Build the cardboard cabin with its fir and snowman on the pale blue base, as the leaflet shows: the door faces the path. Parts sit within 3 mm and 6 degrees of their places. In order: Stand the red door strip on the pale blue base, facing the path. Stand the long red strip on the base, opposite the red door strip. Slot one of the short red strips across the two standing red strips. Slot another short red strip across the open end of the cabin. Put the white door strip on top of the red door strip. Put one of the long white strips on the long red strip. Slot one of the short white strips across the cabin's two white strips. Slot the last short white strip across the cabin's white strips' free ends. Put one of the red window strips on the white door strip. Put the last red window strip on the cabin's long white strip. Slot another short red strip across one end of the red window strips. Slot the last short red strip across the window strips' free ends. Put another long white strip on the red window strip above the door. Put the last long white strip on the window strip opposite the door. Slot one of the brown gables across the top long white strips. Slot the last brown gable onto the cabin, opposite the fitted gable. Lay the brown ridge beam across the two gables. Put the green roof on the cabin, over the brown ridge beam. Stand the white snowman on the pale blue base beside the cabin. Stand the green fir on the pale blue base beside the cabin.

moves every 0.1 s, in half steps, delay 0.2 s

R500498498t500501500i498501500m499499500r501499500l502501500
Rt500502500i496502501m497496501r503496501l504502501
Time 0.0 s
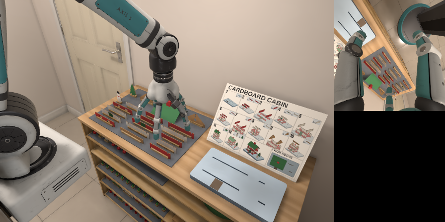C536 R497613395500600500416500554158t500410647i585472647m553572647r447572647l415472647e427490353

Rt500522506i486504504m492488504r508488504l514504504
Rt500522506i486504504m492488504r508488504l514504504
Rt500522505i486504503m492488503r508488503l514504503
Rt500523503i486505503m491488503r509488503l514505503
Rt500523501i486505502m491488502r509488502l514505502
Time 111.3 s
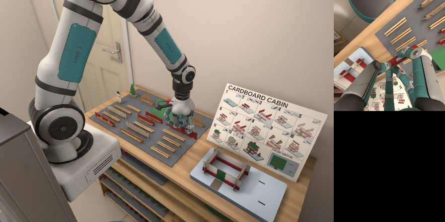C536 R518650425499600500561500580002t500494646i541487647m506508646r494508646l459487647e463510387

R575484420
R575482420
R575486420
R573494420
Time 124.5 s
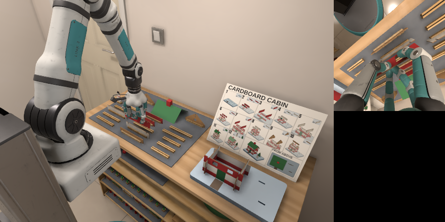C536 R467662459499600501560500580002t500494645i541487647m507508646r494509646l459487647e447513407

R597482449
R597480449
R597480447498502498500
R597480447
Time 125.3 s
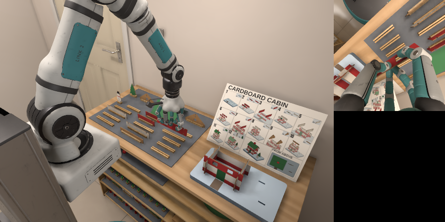C536 R509654437499600500561500579002t500494645i541487647m507508646r494509646l459487647e462512393

R595480447
R595480447
R595480449
R593482449
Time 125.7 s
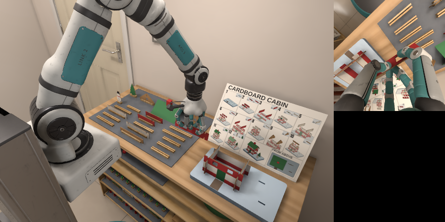C536 R531650425499600500561500579002t500494645i541487647m507508646r494509646l459487647e471515388

R593484449
R593490449
R589514451
R577540456500500498500
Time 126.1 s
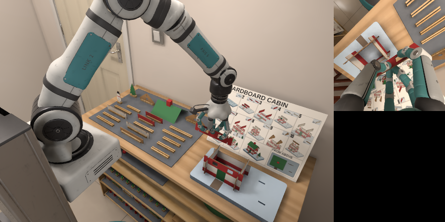C536 R552646414499600500561500579002t500494645i541487647m507508646r494509646l459487647e480520384

R550554473
R523552487
R506540496
R500526498
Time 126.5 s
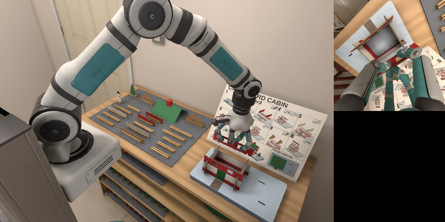C536 R566655407499600500561500579002t500494645i541487647m507508646r494509646l459487647e491530383

R498510498
hold
hold
R498498500
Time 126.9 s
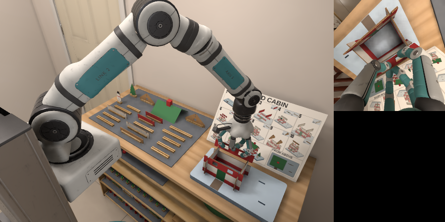C536 R567660406500600500561500580002t500494645i541487647m507508646r494509646l459487647e492532383

hold
hold
R496498500
R496498502
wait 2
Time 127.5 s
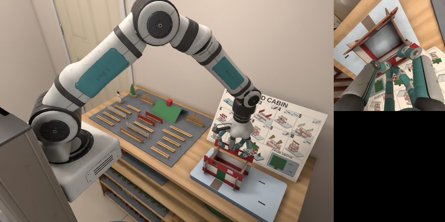C536 R567660407500600500561500579002t500494645i541487647m507508646r494509646l459487647e492532384

hold
R496500498506502494500
R496500498511504489500
R494500496513504489500
R496502498513504489500
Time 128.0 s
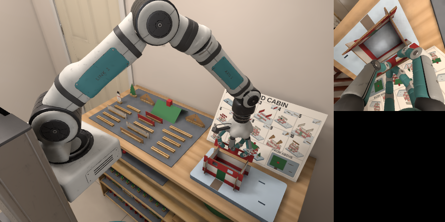C536 R567661407503600503561496579002t500494645i541487647m507508646r494509646l459487647e491530383

R498508498
R498514498502502498500
R498516500
R496512500
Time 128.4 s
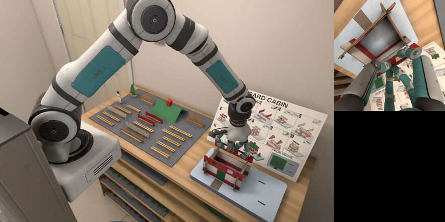C536 R567662407509599510563487577002t500494645i541487647m507508646r494509646l459487647e491529381

hold
R498500498
hold
hold
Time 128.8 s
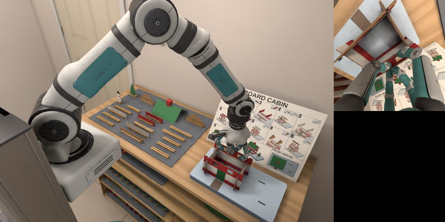C536 R566665407509599510563487576002t500494645i541487647m507508646r494509646l459487647e492530381

R498498500
R498500500
R498504500500500498500
R498506500
R496504500
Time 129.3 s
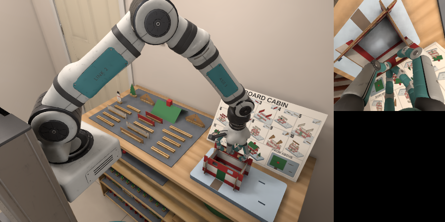C536 R567665407510599510563486576002t500494644i541487647m507508646r494509646l459487647e492530381

hold
hold
hold
Rt500492500m503505500r497505500
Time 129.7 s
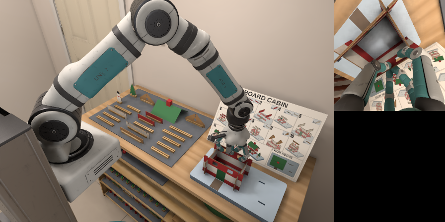C536 R566666407510599510563486576002t500494644i541487647m507508646r494509646l459487647e492530382

hold
Rt500492499m503505500r497505500
Rt500494501m503505500r496505500
Rt500497502m502503501
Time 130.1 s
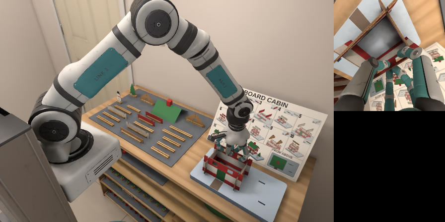C536 R566666407510599510563486576013t500487644i541487647m509512646r492512646l459487647e492531382

Rr498502501
Rr500500501
Rt500500501
hold
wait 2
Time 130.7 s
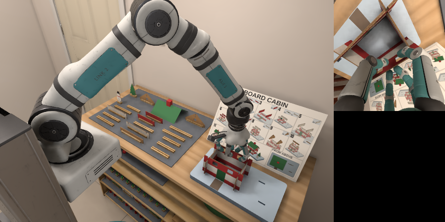C536 R566666407510599510563486576019t500484647i541487647m511515647r489515647l459487647e492531382

R498478500
R494460504
R475456521
R454462541500500502500
R437470561498498502500
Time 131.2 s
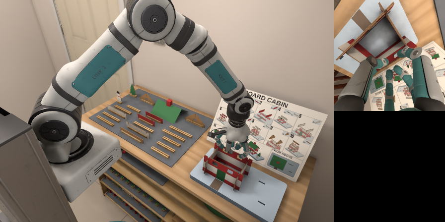C536 R564660409510599510563486576019t500484647i541487647m511515647r489515647l459487647e488526382

R426478572498498502500
R420484578498498504500
R420486578
R420490578498500502500
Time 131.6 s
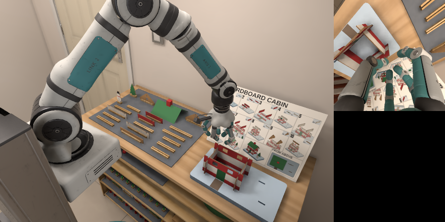C536 R549655424508599508562489577019t500484647i541487647m511515647r490515647l459487647e479520388

R420494576498500504500
R422500576498498504500
R422506576
R420512576498498504500
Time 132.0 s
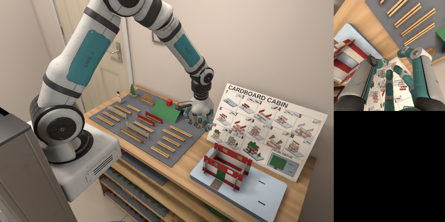C536 R531654441506600506562491578019t500484647i541487647m511515647r490515647l459487647e471518396

R422514576
R424520576
R424524574500498504500
R424530574498498504500
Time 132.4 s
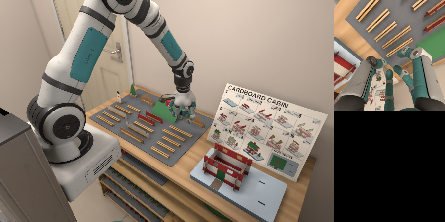C536 R514658458505600505562493578019t500484647i541487647m511515647r490515647l459487647e465519405

R426534572
R426538570500500504500
R428538570500498504500
R428540570498498504500
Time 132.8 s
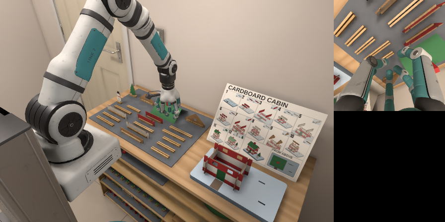C536 R497665475503600503561496579019t500484647i541487647m511515647r490515647l459487647e460525417

R430542568
R443540555500500502500
R460532538500498502500
R477524521
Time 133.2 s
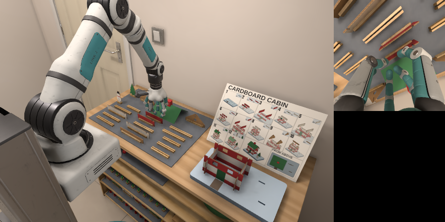C536 R482675490501600500561499579019t500484647i541487647m511515647r490515647l459487647e455534428

R490518507
R496508502
hold
hold
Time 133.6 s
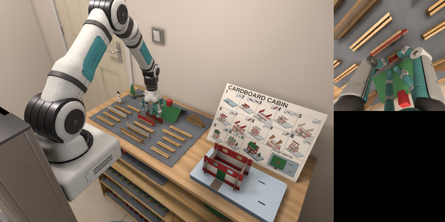C536 R479679493501600500560499580019t500484647i541487647m511515647r490515647l459487647e454538432

hold
hold
hold
R504498496
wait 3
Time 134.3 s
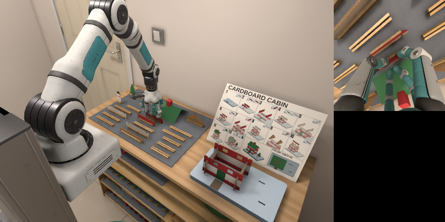C536 R479679493501600501560499580019t500484647i541487647m511515647r490515647l459487647e454538432

R500510496
R500522496500500502500
R500522498
R502514498
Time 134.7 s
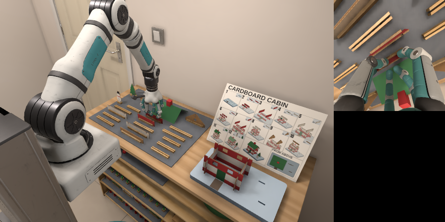C536 R479681492500600500560500580019t500484647i541487647m511515647r490515647l459487647e455540433

R500506498
R500500498
hold
hold
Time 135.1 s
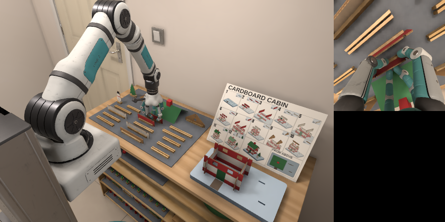C536 R479684493500600500560500580019t500484647i541487647m511515647r490515647l459487647e455541433

Rt500510498m496494498r504494498
hold
Rt500510498m496494498r505494498
Rm495494498r505493497
Rt500505499m495494498r505493497
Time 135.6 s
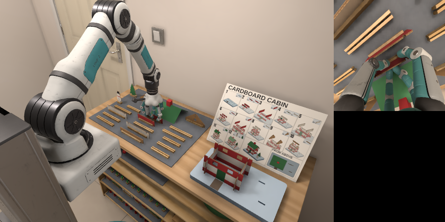C536 R479684493500600500560500580006t500492645i541487647m508511645r493510645l459487647e455541433

Rt500506498r505493497
Rt500508496m494494496r505493496
Rt500509495m493494496
Rt500509493
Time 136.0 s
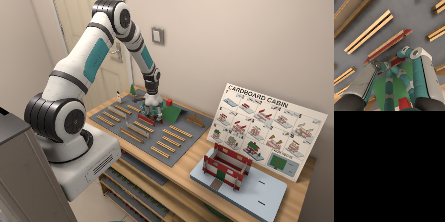C536 R479684493500600500560500580002t500494646i541487647m506508646r494508646l459487647e455541433

Rt500510493m494494496
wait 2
R502488498
R502474498
R502462496
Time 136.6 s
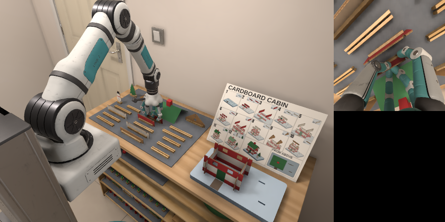C536 R479684493500600500560500580002t500494645i541487647m506508646r493508646l459487647e455541433

R507456490
R524454471500492500500
R543456450500482500500
R558462431500474500500
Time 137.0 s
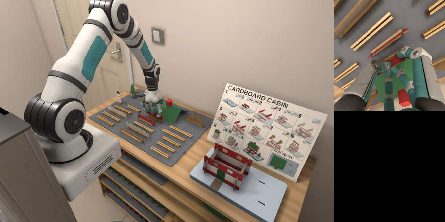C536 R480676491500600501559500580002t500494645i541487647m506508646r493508646l459487647e455534428

R566468424500470500500
R569474420498468500500
R569476418498466500500
R571476420500466500500
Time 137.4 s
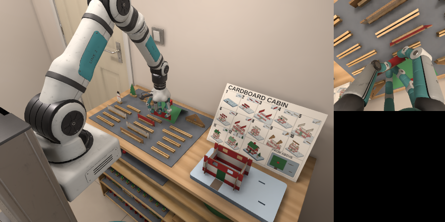C536 R494668477500600501542499591002t500494645i541487647m506508646r493508646l459487647e461527418

R571476420500466498500
R571478420498466498500
R569476420498468500500
R569476420498468500500
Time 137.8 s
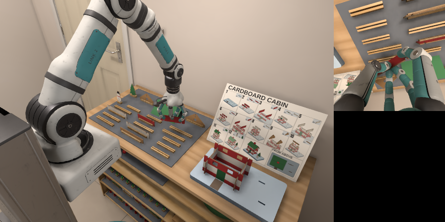C536 R509663459500600501517499599002t500494645i541487647m506508646r493508646l459487647e467522408

R571476420500466498500
R571478418500466498500
R569476418498466500500
R569476420498466500500
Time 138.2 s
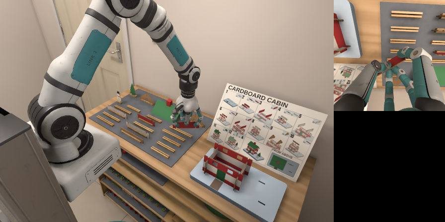C536 R525658442500600501491499600002t500494645i541487647m506508646r493508646l459487647e472520398

R568478422498468498500
R568478422500468498500
R569476420500466500500
R569476420498466500500
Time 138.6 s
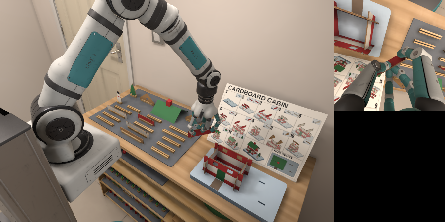C536 R540654424500600500467500594002t500494645i541487647m506508646r493508646l459487647e477519389

R569478420498466498500
R569478420500466498500
R569478420500468498500
R566490422498468500500
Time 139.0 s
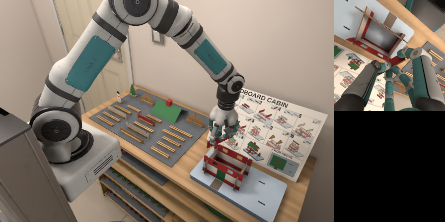C536 R556649407500600500443500582002t500494645i541487647m506508646r493508646l459487647e483521381

R564508425498468500500
R547528445500472498500
R526538465500478498500
R511534485
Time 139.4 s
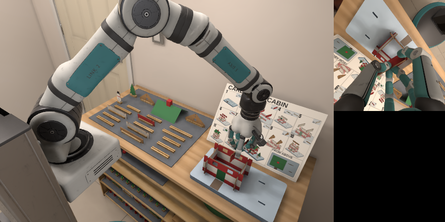C536 R571649390499600500425499566002t500494645i541487647m506508646r493508646l459487647e491527375

R502522496
R498508500500500498500
R496500500
hold
